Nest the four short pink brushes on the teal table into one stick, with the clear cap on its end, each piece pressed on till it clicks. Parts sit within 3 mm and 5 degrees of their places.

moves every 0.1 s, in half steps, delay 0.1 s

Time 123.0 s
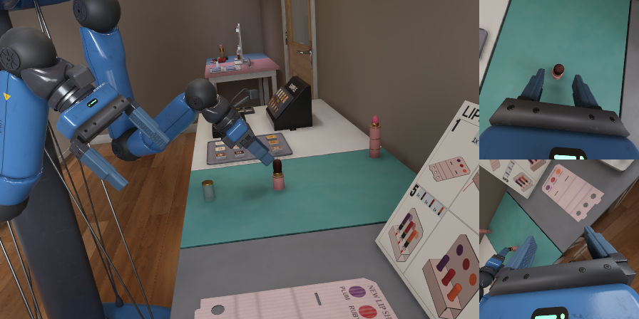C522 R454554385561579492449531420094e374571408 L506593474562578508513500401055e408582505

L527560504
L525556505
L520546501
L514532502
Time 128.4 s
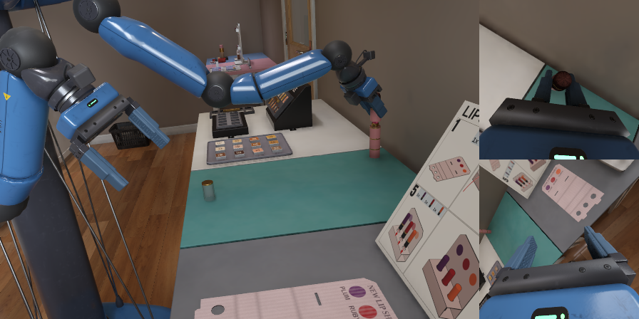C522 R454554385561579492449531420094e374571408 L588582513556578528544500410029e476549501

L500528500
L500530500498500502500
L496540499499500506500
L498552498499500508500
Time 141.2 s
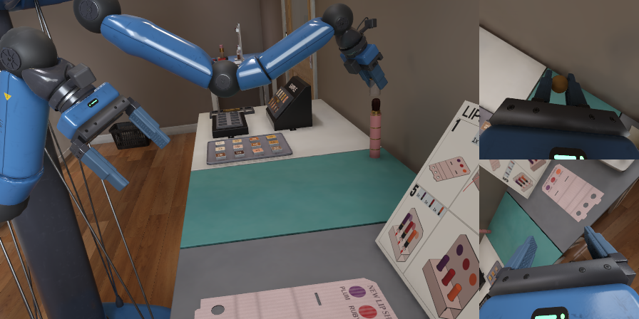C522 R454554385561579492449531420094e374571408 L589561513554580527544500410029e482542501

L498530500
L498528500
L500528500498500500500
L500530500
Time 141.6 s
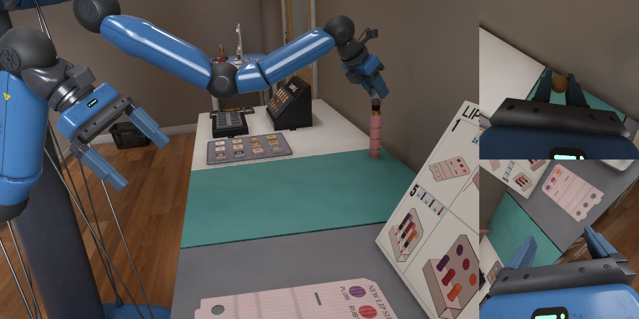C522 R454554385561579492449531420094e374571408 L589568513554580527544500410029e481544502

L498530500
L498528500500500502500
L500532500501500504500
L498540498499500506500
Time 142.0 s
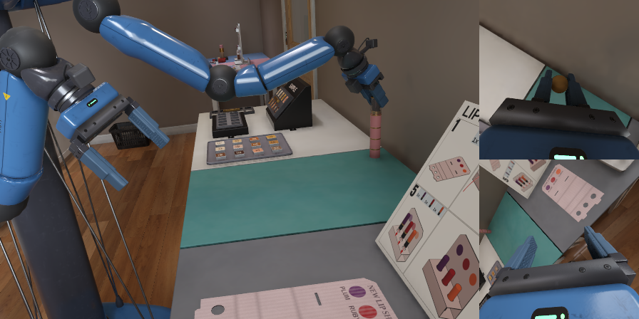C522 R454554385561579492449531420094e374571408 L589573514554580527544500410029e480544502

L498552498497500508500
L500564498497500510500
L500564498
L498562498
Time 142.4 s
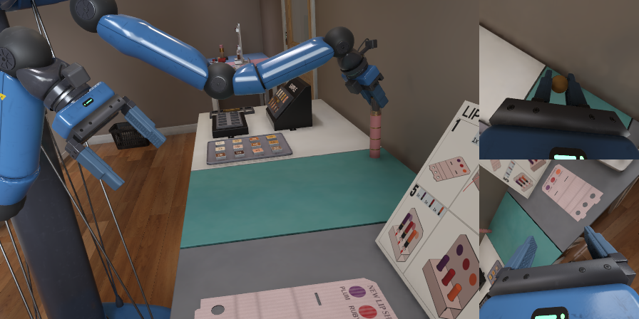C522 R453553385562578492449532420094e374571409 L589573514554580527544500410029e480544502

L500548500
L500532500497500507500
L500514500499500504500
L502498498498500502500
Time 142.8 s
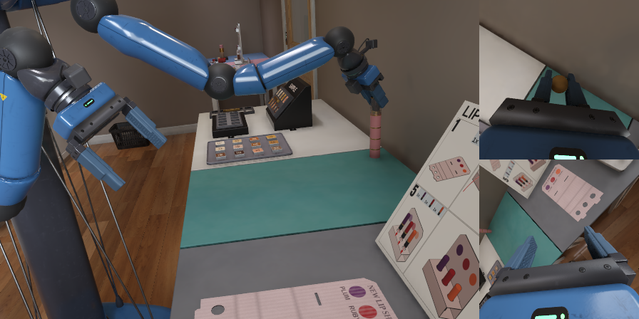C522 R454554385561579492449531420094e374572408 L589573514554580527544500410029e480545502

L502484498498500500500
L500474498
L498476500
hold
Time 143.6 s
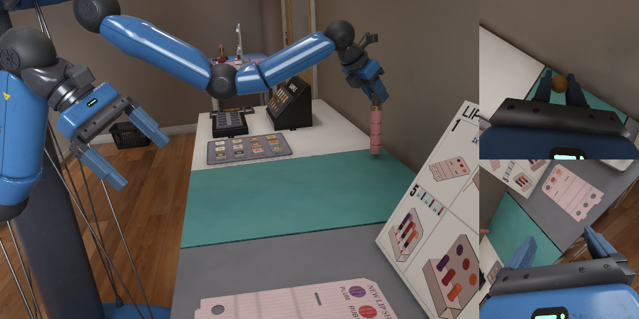C522 R454554385561579492449531420094e374571408 L589570513554580526544500410029e480544502

hold
L498500500
L500510500
L500516500
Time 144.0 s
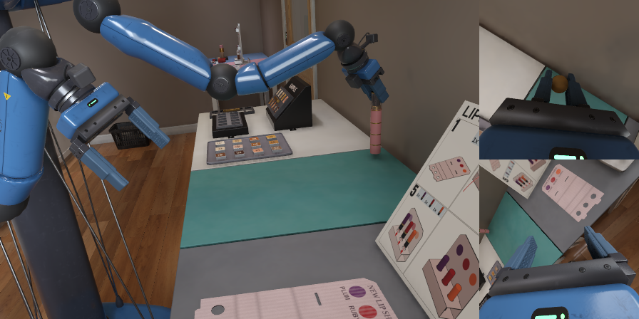C522 R454554385561579492449531420094e374571408 L589570513554580526544500410029e480544502

L500516500
L500512500500500500527
hold
hold
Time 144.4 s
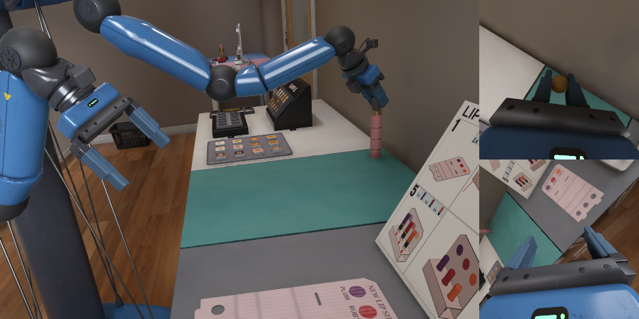C522 R454554385561579492449531420094e374571408 L589573513554580526544500410029e480545502

hold
hold
hold
hold
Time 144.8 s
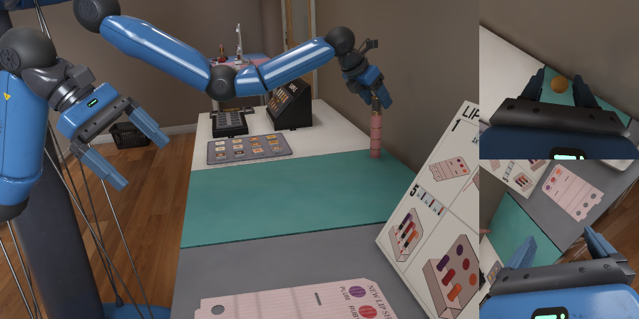C522 R454554385561579492449531420094e374571408 L589573513554580526544500410056e480545502

hold
L487488494
L472474488
L459460482
L450452477
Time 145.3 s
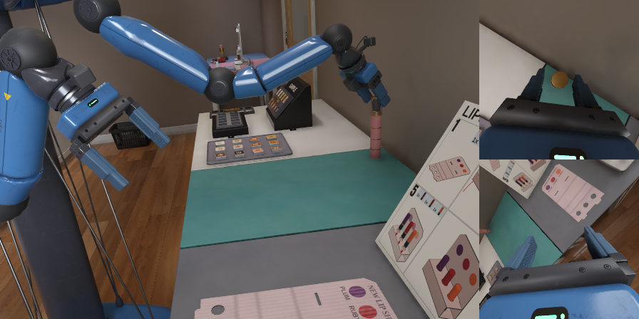C522 R454554385561579492449531420094e374571408 L585569512554580526544500410056e477548501

L446448473
L448450475
L459460480
L472472486
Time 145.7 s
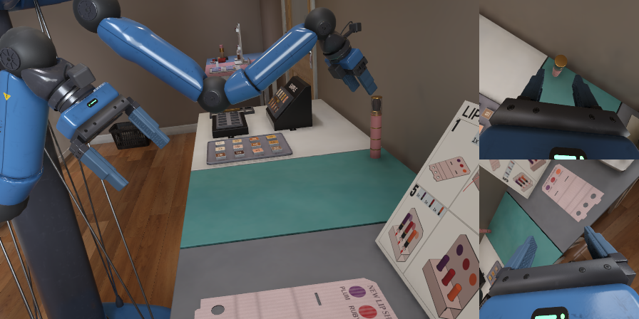C522 R454554385561579492449531420094e374571408 L574558506554580526544499410056e473552498

L485486494
hold
L500500500
hold
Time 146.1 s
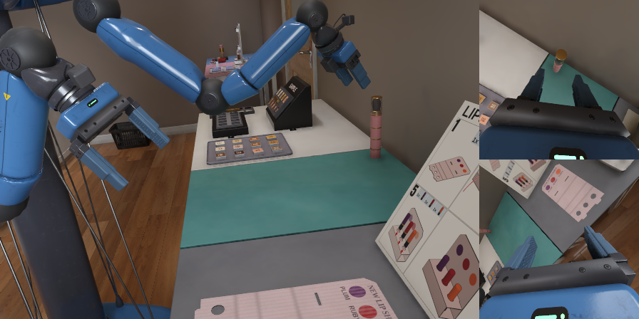C522 R454554385561579492449531420094e374571408 L571556505554580526544500410056e473553497

hold
hold
hold
hold
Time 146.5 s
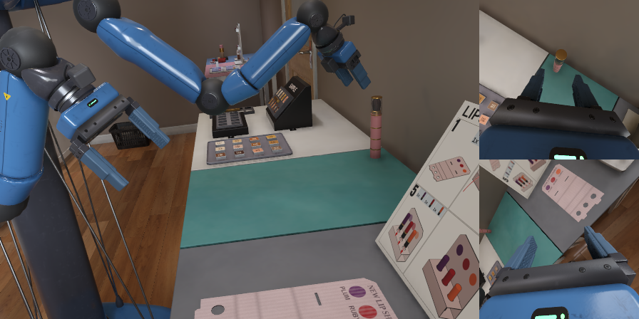C522 R454554385561579492449531420094e374571408 L571556505554580526544500410056e473553497

hold
hold
hold
hold
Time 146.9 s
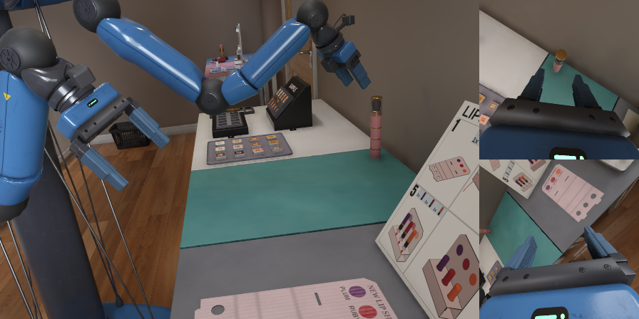C522 R454554385561579492449531420094e374571408 L571556505554580526544500410056e473553497

done
